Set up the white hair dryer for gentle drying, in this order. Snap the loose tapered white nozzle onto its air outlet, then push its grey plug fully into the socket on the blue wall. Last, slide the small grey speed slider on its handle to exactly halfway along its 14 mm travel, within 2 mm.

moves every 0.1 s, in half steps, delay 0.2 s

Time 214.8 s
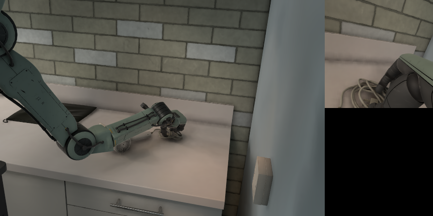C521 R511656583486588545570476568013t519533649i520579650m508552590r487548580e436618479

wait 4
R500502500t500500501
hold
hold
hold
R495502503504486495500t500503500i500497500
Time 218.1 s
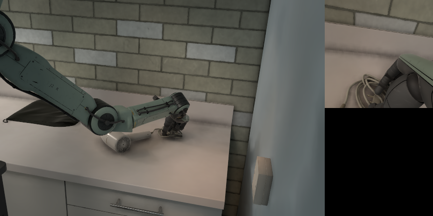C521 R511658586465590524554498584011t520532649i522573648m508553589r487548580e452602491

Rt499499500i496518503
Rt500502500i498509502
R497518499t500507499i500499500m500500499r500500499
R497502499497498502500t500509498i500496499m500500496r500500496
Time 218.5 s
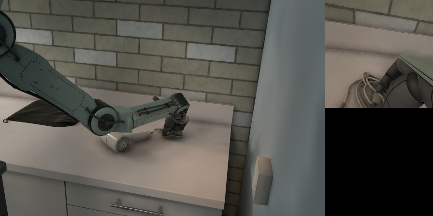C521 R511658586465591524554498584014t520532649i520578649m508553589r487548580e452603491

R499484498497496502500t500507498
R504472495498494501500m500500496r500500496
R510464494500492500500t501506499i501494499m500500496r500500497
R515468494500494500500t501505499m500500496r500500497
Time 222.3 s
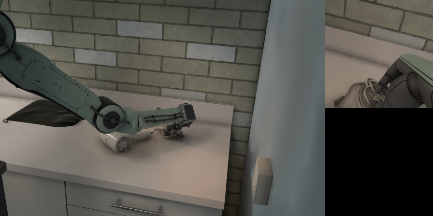C521 R511658587467588534531476592007t520538648i521576650m508552584r487548574e457600489

R498498504484486484500m500501498r500502499
R499504505484484489500m500501501r500501501
R500510507479488496500t499500500i499500500m500500503r500500502
R500514504479492501500m500500504r500499503
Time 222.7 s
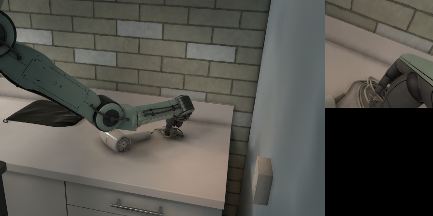C521 R511657587475594523523483596007t520538648i521576650m508552580r487550571e456599492

R501518502482496501500t499499500m500500504r500499503
R500520500487500501500i500501500m500500503r500499503
R497520499491500501500m500500503r500499503
R499520498494500501500
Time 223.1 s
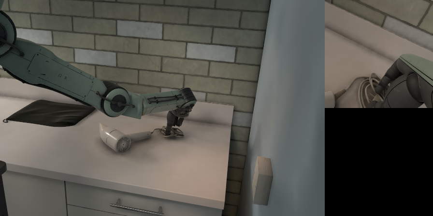C521 R511658588475596508516496599007t521537648i521576649m508552584r487549574e461588499

Rm500500502
Rr500500501
hold
Rm500500501
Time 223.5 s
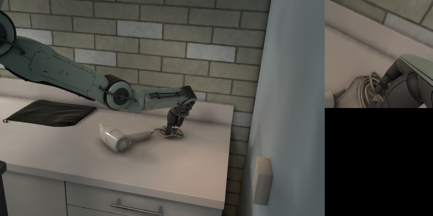C521 R511658588475597505516499599008t521537648i521575649m508552587r487548577e462585501

R499516498498504501500t498498501i499502501r500500501
R502514499499510503500t499494501i499506501m500500501
R503516501500514507500t498491501i498509501m500500502r500500502
R504516500501514509500t498491500i498511501
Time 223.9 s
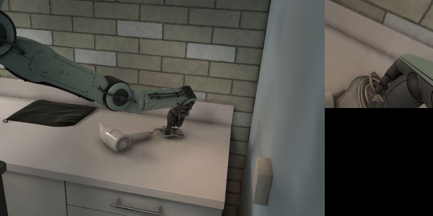C521 R511658588474596506519499598009t521536648i521575649m508552588r487548578e462586501

R503516498500512507500t499491500i498512501
R502516499499508505500t498491500i498513501
R502516499500504504500t498490501i497514502
Rt498490501i497514502
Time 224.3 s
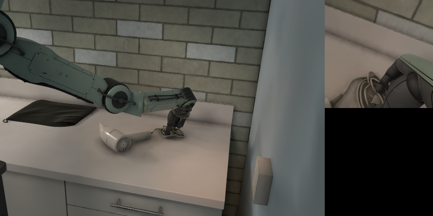C521 R512659589470595509527500596014t521532648i521578648m508552590r487548580e461587499

Rt497489501i497514502
Ri498513502
Rt497488502
Rt497490502i498509501
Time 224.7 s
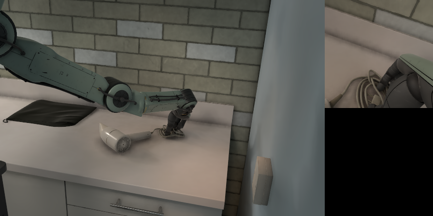C521 R512659589469595510528499596018t521530647i520584649m508552590r487548580e462586500

R500510500498502501500t499499501i500499500
R500510500499504503500t499502501i500495500
R500510500500506504500t500502501
R499512498501506506500t500499500i500496500
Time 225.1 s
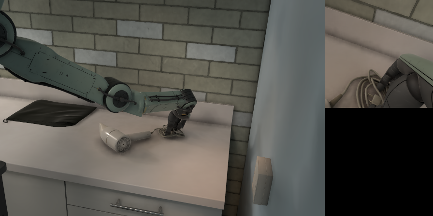C521 R512659589469594510529499596017t520531648i520583650m508552590r487548580e462586500

Rt500498500i500495500
R500512496i500494500
Ri500494500
Rt501504500i501494499m500500499r500500499
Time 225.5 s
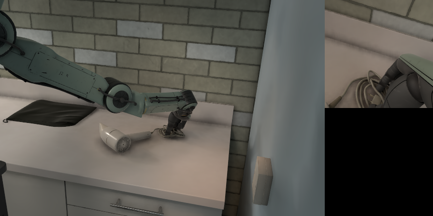C521 R512659589467593512531499595015t519531648i521579651m508552590r487548580e462587499

Rt501512498i502487496m500500497r500500497
Rt502519496i503481494m500499496r500500496
R498510497t502519495i503481494m500500496r500500496
Ri502485495m500500496r500500496
R497508499i502485495m500500496r500500497
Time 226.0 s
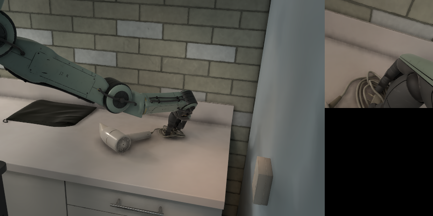C521 R512660588467593512531499595009t520534648i522573649m508552587r487548577e462587499

R497506499m500500496r500500497
Rm500500496r500501497
Ri502484495m500500496r500501497
hold
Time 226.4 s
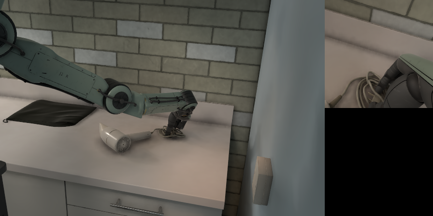C521 R512660588467593512532499595008t520535648i522572649m508552582r487548573e462587499

Rm500501497r500501498
Rt501518495i502483494
R500502500t502522494i503480493m500501498r499501498
R503498498498500497500t502522493i503479492m500501499r499502499
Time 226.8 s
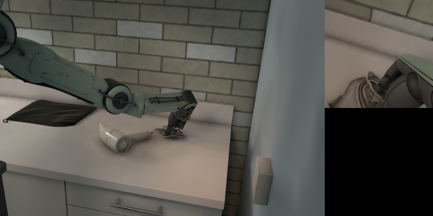C521 R512660588467593512532499595008t520535648i522572650m508552578r487550569e462587499

R503494498497504495500
R502490499496508493500t502522493
R502486499497510495500
R502484499499512498500
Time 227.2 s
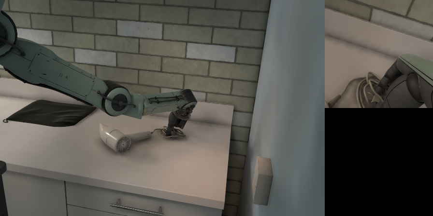C521 R513659588469594511533500595008t519536648i521572649m508554576r486552568e460590498

R502482499503514505500
R502482496507516512500
R501486495506512510500
hold
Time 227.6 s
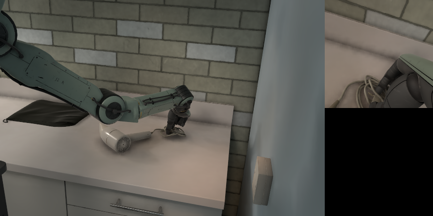C521 R513656588471595513541500591008t519536648i521572649m508554576r486552568e456596496

hold
hold
hold
hold
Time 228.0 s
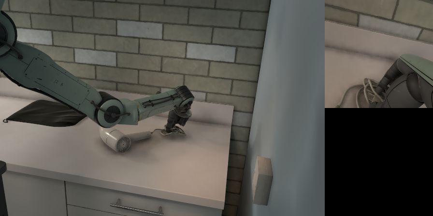C521 R513654587467593518546500589008t519536648i521572649m508554576r486552568e456597494

R500498500
hold
hold
hold
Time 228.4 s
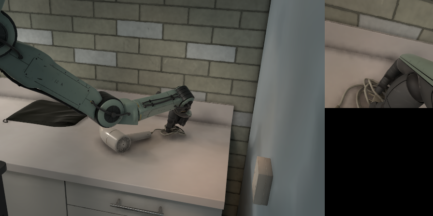C521 R513654587467593517546500589008t519536648i521572649m508554576r486552568e456597494

hold
hold
hold
hold
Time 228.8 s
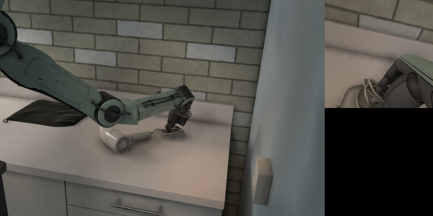C521 R513654587467593517546500589008t519536648i521572649m508554576r486552568e456597494

hold
hold
R502498499497516495500
R502494499493530488500
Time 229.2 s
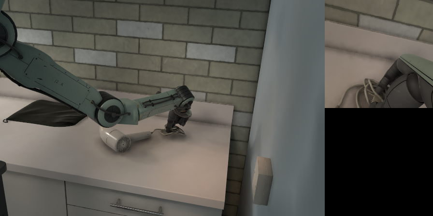C521 R513654587467593517546500589008t519536648i521572649m508554576r486552568e456597494

R501494497490534487500
R504494500490534487500
R504498500488534488500
R504498500488534488500
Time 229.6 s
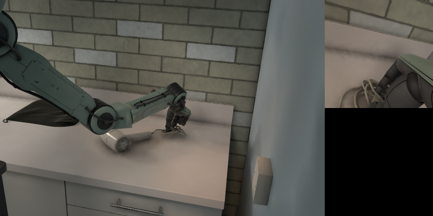C521 R514653587476595518561500579008t518536648i521572649m508554576r486552568e449604493

R505496501487534489500
R504494502487534489500
R504496500491534493500
R508498498496534498500
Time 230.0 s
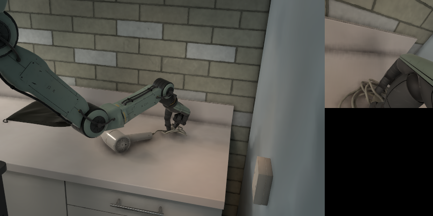C521 R516653587488598515579500561008t518536648i521572649m508554576r486552568e443607495

R509496499499534498500
R508496498499532498500
R503496498499518498500
R500498500499506498500
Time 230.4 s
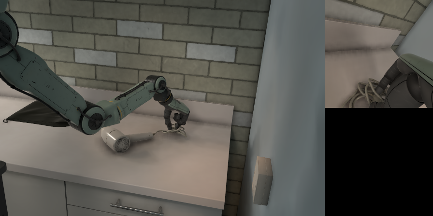C521 R518652587494599514593500538008t518536648i521572649m508554576r486552568e440606498

hold
hold
hold
hold
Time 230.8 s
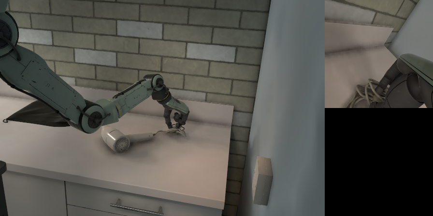C521 R518651587496599514595499530008t518536648i521572649m508554576r486552568e439606499

R500500500
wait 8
R500498500
R500488500e501488502
R500472500e501472502
R500458500e501460502
R500448500e501456502
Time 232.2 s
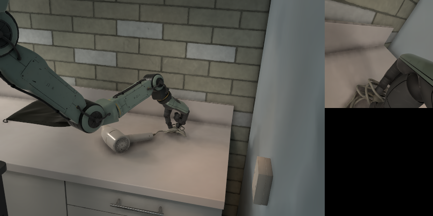C521 R518651587496599513595500530008t518536648i521572649m508554576r486552568e439605499

R500448500e501456502
R500454500e501458502
R500460500e500460500
R500460500e500460500
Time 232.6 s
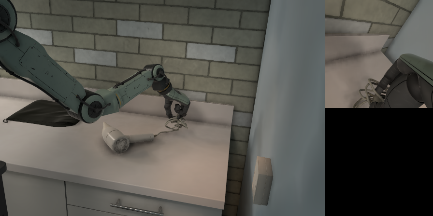C521 R518640587496599514595499530008t518536648i521572649m508554576r486552568e439596499

R499460498e500460500
R499468498e500460500
R500484500e500472500
hold
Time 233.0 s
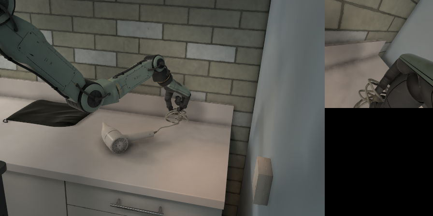C521 R518631587496599513595499530008t518536648i521572649m508554576r486552568e439587499

hold
hold
hold
R507500468505520501500
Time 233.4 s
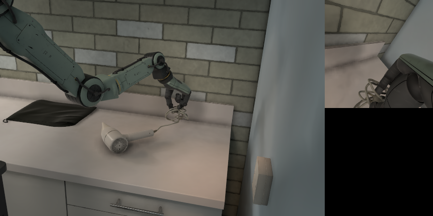C521 R518629587496599513595499530008t518536648i521572649m508554576r486552568e439583499

R515504440511538503500t504526491i505475490
R518508429515544502500t504527491i505474490
R518506429514546501500
R518508429512546500500i499474489
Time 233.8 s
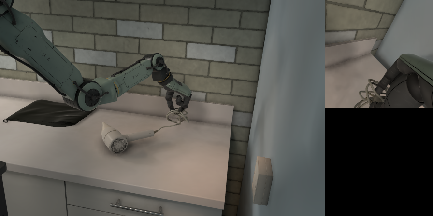C521 R520630580498598518599500516007t518536648i523572650m508554576r486552568e438587495

R517508431513546499500
R516510432512546497500
R516510432511544496500t504517494
R516508430511544496500t505517494i502485493
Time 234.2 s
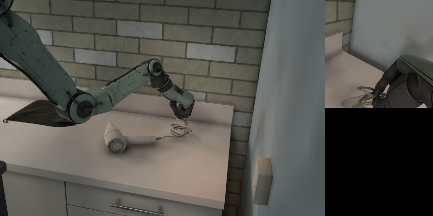C521 R524631565506596529598500481000t518547645i525560646m508554576r486552568e434593487

R516508430510546494500i502484493
R516508432509546495500t505517493i502483492
R516510437505546497500t504518493i501482492
R516508437501546497500
